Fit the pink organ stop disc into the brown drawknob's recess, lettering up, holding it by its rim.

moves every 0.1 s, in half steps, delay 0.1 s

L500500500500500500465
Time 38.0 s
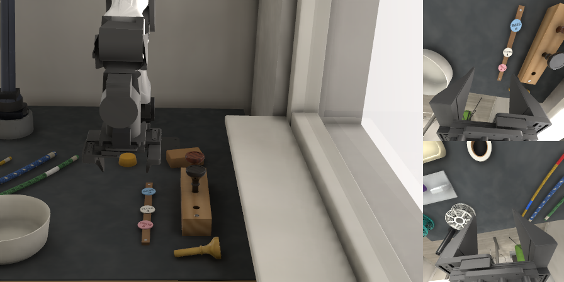C526 R320635490501600499600499506075 L468638500499600499600501507075

L506502497500514500500
L513504489498534498500
L522512484496564498500
L530522479494590497500
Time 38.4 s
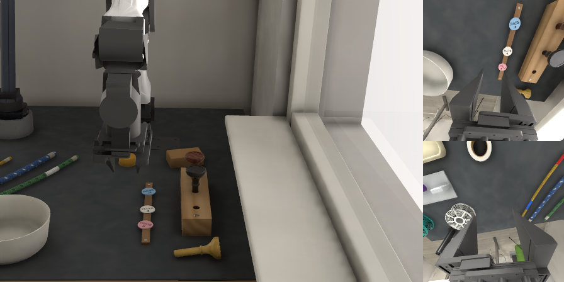C526 R320635490501600499600499506075 L468639499499600499600501501040

L535532473494610495500
L537540469492624495500
L536546465490630495500
L534550463488634497500
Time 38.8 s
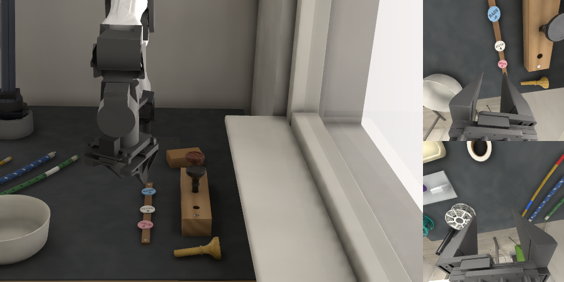C526 R320635490501600499600499506075 L473644498499600499587500451040

L530548461486636497500
L524550458484636498500
L516548459484628498500
L510542463484616498500
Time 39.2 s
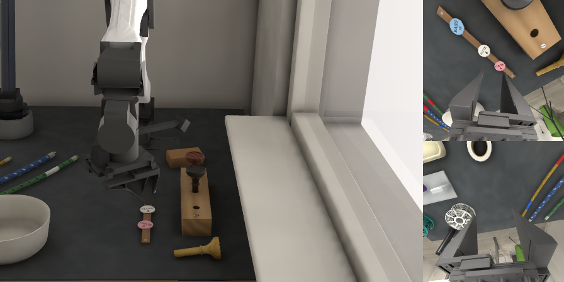C526 R320635490501600499600499506075 L477652496498600498545499411040

L505532464486592501500
L503524468
L499518472490538501500
L498514478
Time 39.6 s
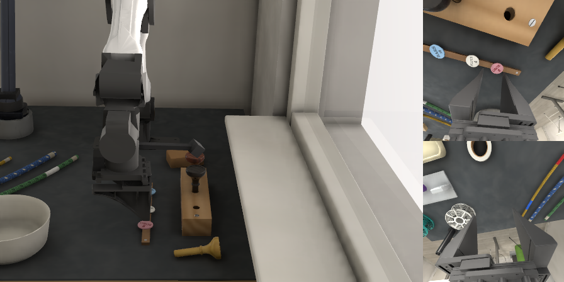C526 R320635490501600499600499506075 L478657494497600495511495401040

hold
L499506488
L499504492
hold
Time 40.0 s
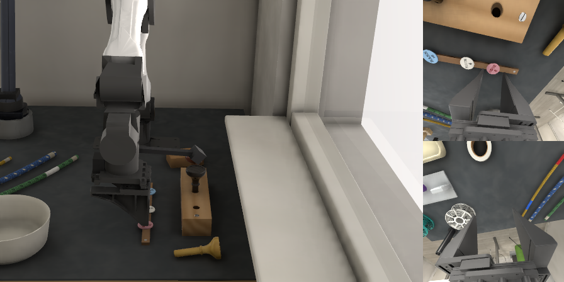C526 R320635490501600499600499506075 L478658492497600493507493400040

hold
L498506496
L498510498
L498516498
L498522496
L499522494
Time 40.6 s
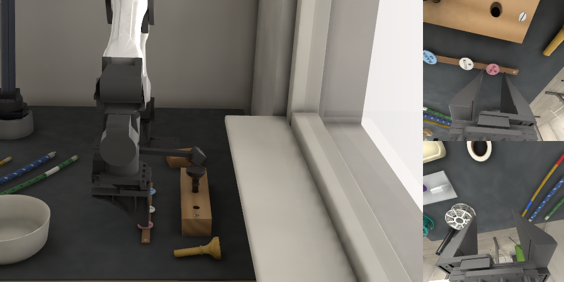C526 R320635490501600499600499506075 L478659493497600493507493400040

L499520492
L499514492
hold
hold
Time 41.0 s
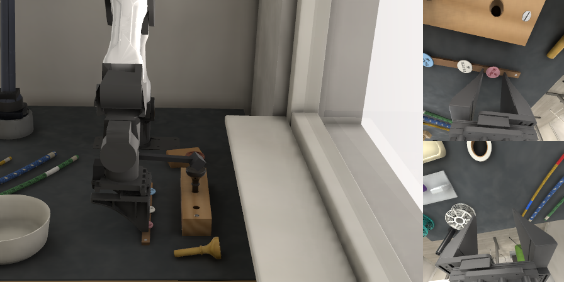C526 R320635490501600499600499506075 L478661493497600493507494400040

L499508494498502502497
hold
L499506494498502502497
hold
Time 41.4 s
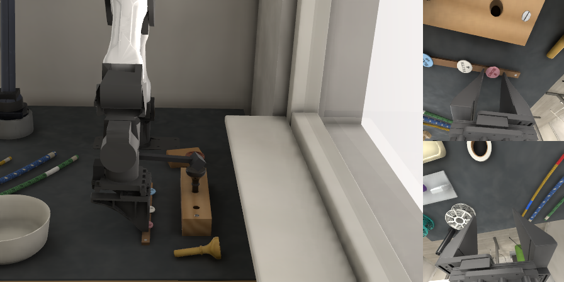C526 R320635490501600499600499506075 L478661492497600493507493400035

L499506494498502502497
hold
L499506494498502502497
hold
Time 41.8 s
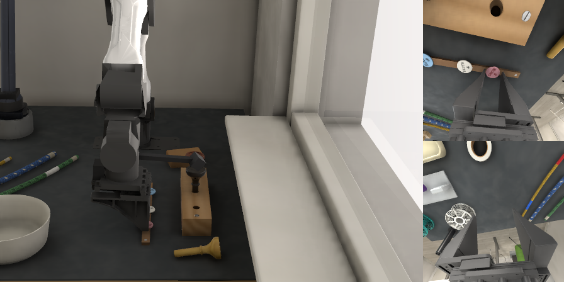C526 R320635490501600499600499506075 L478661492497600493507493400033

L499506494498502502497
hold
L499506494498502502497
hold
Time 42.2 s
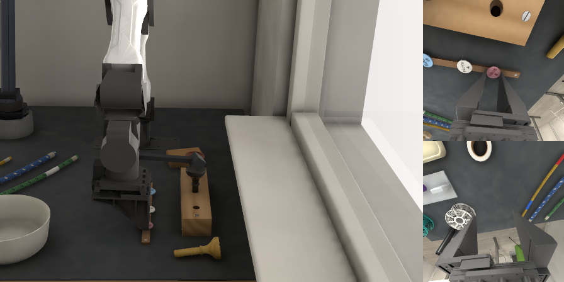C526 R320635490501600499600499506075 L478661492497600493507493400027

hold
L499506494498502502497
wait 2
L500488496498482502490
L504468502500458502490
L511442513502430502490
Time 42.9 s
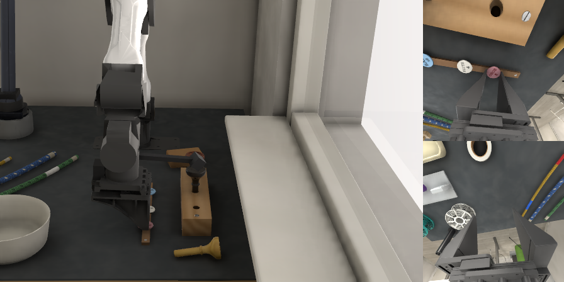C526 R320635490501600499600499506075 L478661492497600493509493401027

L517426536506406505500
L524424563512390505500
L530426581514380505500
L533430594516376506500
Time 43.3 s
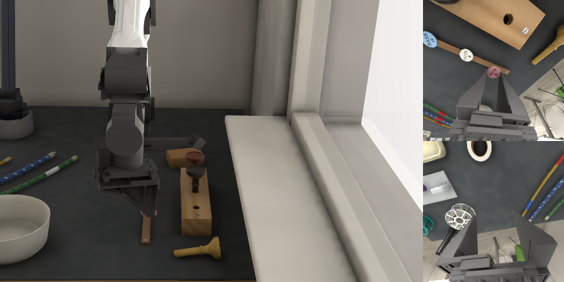C526 R320635490501600499600499506075 L480652492498599489539491409027

L535436598516374506500
L534440602516374506500
L534446602516376506500
L532450600514376505500
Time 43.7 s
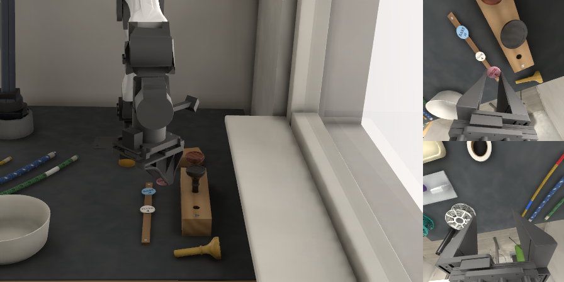C526 R320635490501600499600499506075 L487642503500600493583496444027

L533456596514378503500
L533462594512378503500
L533474592512380503500
L528492581512390503500
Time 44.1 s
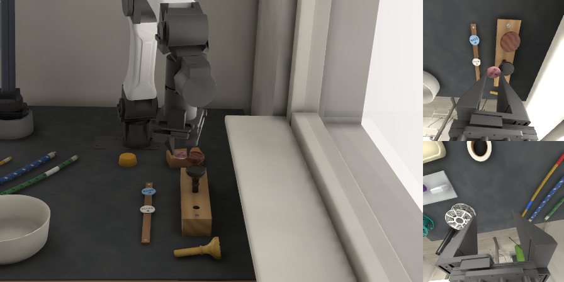C526 R320635490501600499600499506075 L495635517500600497600500505027

L520510564510406503500
L510518539508434503500
L504520518
L502516502500478498500
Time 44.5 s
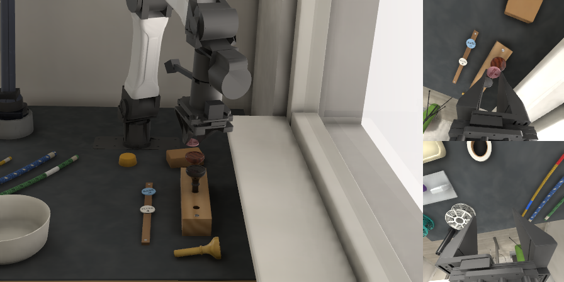C526 R320635490501600499600499506075 L498636528497600503589501546027

L502514496
hold
hold
L505502494
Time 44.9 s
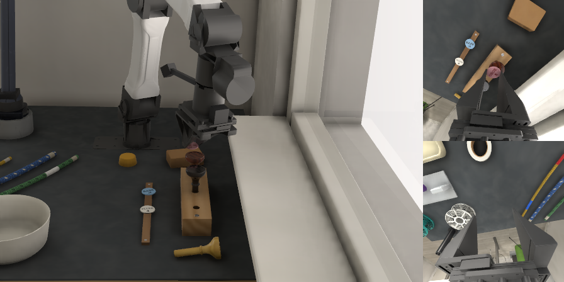C526 R320635490501600499600499506075 L498638528497600503586501551027

hold
L504502498
L512508503
L519516508
L519520508
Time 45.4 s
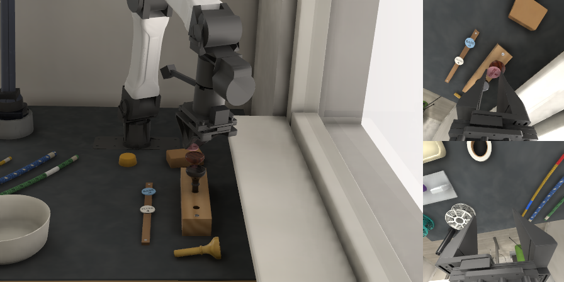C526 R320635490501600499600499506075 L499638528497600503585501552027

L516520504
L512514499
hold
hold
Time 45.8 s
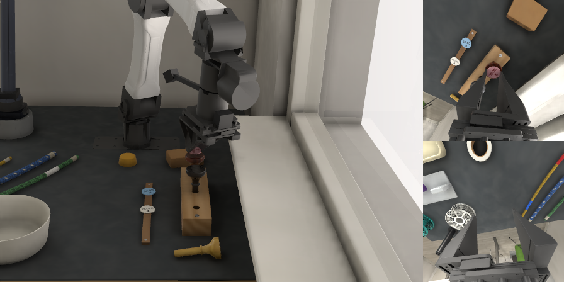C526 R320635490501600499600499506075 L500641529497600502585501553027

hold
L504506498
L504510498
L504512498
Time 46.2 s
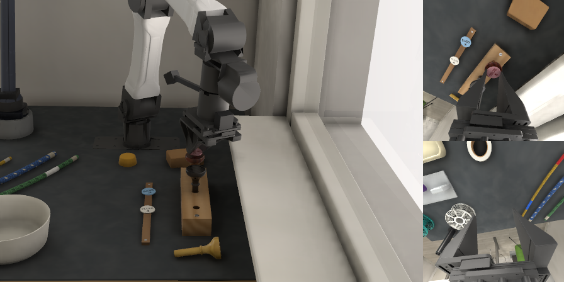C526 R320635490501600499600499506075 L501641529497600502585501553027

L506514499
L509512495
L511508489
L515506485
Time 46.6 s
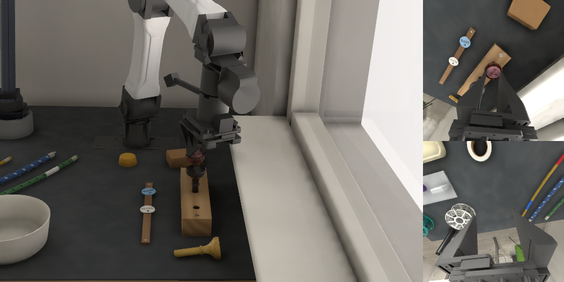C526 R320635490501600499600499506075 L501642529497600502585501553027

L518506482
L520504478
L523506474
L523506472
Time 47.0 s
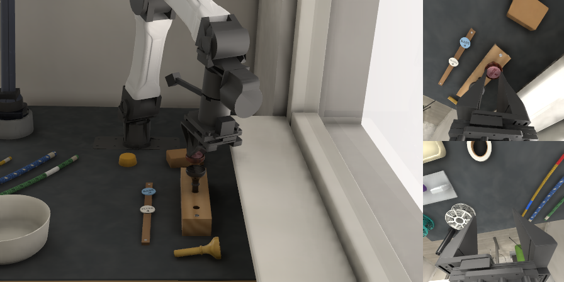C526 R320635490501600499600499506075 L501642528495600505585501553027

hold
hold
L514504483
L509504491
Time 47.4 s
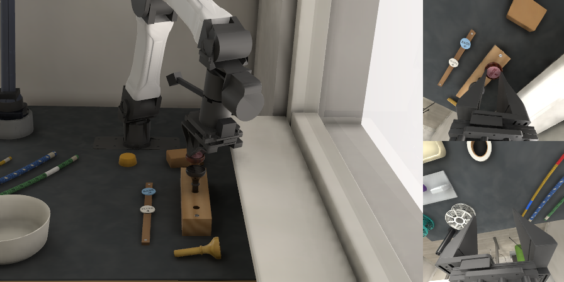C526 R320635490501600499600499506075 L501642528494600507585501553027

L507504493
L509504493491502493523
hold
hold
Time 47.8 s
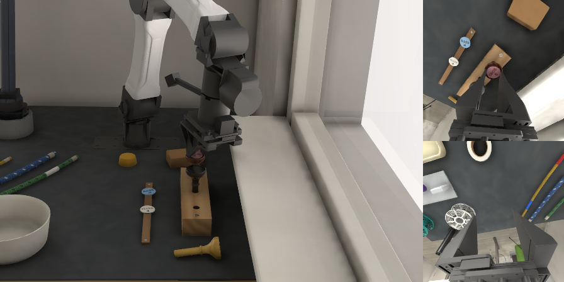C526 R320635490501600499600499506075 L501643528497600503585501553049

hold
L504502496
hold
hold
hold
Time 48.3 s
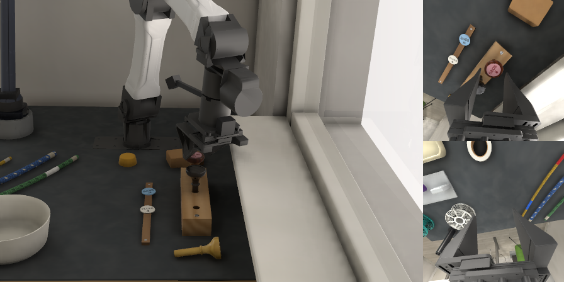C526 R320635490501600499600499506075 L501643528497600502585501553050

L502484500498500498500
L502468500498500496525
L497444506496498496500
L488426515498496496500
L479420530500494498500
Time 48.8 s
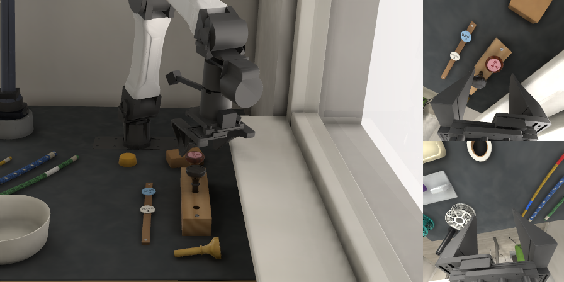C526 R320635490501600499600499506075 L502637526500600498585501553075

L474424542502494498500
L471440547504494500500
L473456546
L480474536
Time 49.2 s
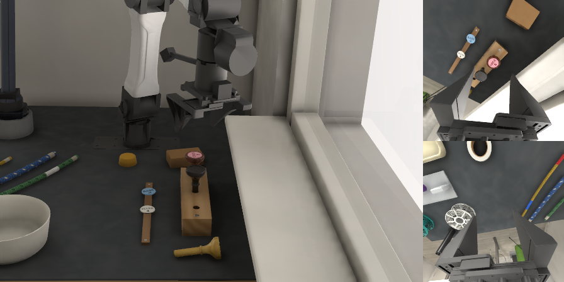C526 R320635490501600499600499506075 L499627531501600497584501554075

L488486523504496500500
hold
hold
hold
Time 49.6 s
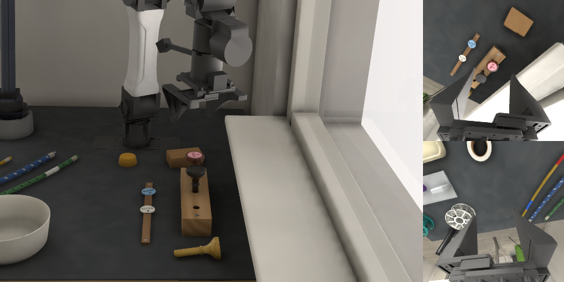C526 R320635490501600499600499506075 L497625533501600497584501555075

hold
hold
hold
hold
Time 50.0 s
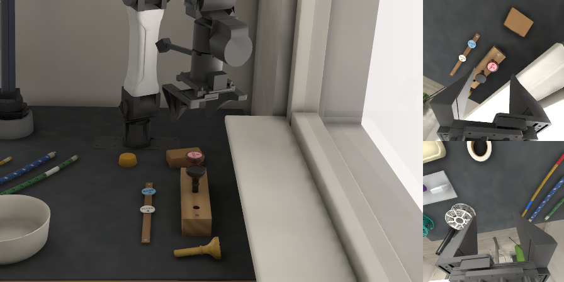C526 R320635490501600499600499506075 L497625533501600498584501555075

hold
hold
hold
hold
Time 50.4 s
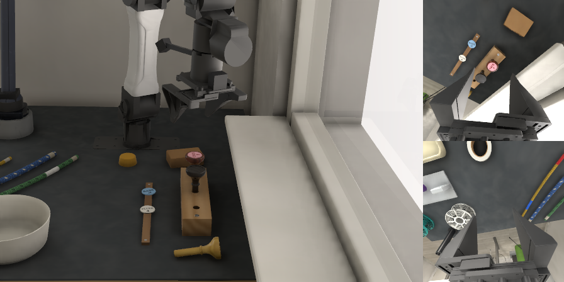C526 R320635490501600499600499506075 L497625533501600498584501555075

done
